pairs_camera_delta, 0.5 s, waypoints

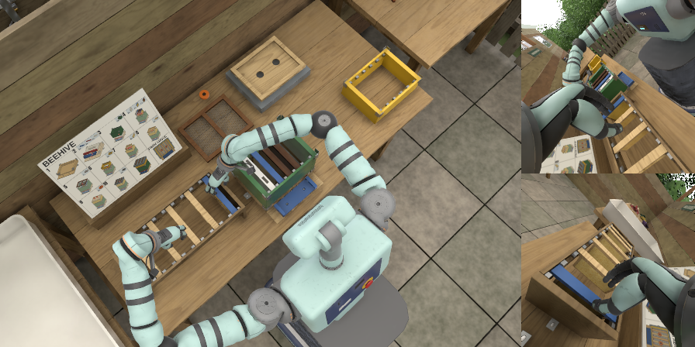R -142 49 1615, 2 37 93, -77 60 -22, 34, tips 13 16 104, 18 62 105, 3 63 105. L -251 200 1373, 1 33 94, -75 63 -21, 26, tips 12 -20 105, 18 -59 105, 3 -59 105. Base. Camera 1740, -1 -34 -94

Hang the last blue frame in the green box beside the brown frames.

R: position x=-7 y=+10 z=+5 rotation rx=+1.5 ry=-2.1 rz=-1.7 grip=+1 thumb thumb_x=+0 thumb_y=+0 thumb_z=+0 | L: position x=+0 y=+0 z=+0 grip=-1 thumb thumb_x=+0 thumb_y=+0 thumb_z=+0 middle middle_x=+0 middle_y=-1 middle_z=+0 | base forward=+0 left=+0 turn_left=+0.0
